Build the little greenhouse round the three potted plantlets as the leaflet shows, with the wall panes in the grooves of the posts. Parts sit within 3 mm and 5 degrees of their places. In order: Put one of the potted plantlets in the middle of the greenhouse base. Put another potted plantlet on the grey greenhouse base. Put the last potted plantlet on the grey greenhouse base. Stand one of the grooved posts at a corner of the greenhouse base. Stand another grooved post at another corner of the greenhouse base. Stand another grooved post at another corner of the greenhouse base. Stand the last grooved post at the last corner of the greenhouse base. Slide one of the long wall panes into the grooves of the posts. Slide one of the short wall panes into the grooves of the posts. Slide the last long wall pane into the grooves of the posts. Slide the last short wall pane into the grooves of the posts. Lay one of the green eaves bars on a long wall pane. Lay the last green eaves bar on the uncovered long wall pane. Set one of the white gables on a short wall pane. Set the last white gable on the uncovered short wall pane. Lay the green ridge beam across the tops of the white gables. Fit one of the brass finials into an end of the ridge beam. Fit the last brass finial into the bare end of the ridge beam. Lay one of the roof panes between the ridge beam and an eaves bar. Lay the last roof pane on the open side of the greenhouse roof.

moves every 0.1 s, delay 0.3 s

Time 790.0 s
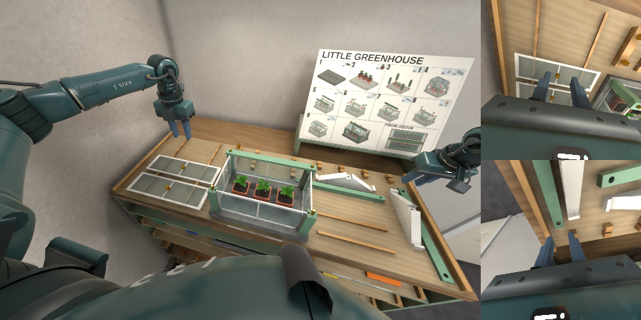C544 R638610338506597524403500526028e627536254 L447589373499600500596501473038e400537315

R500513500
R500507500
hold
R500501500
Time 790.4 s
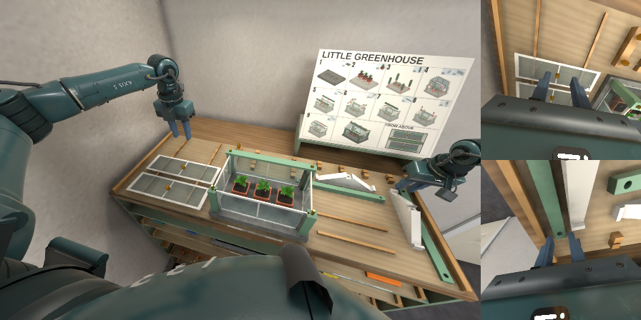C544 R638618338507597524403500526028e627539255 L447589373499600500596501473038e400537315

hold
R500501500500500500472
hold
hold
hold
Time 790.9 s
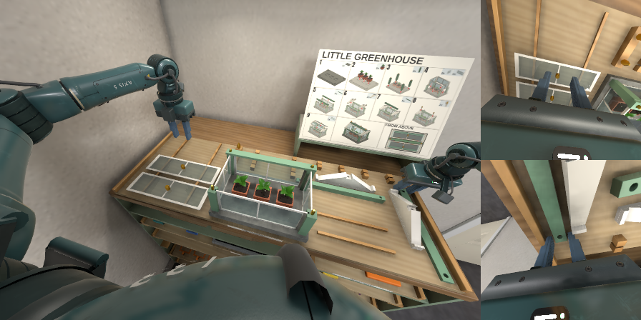C544 R638620338507597524403501526028e627540256 L447589373499600500596501473038e400537315

hold
hold
R501489500
R500474499500501500500
R494458498500503500500e503478490
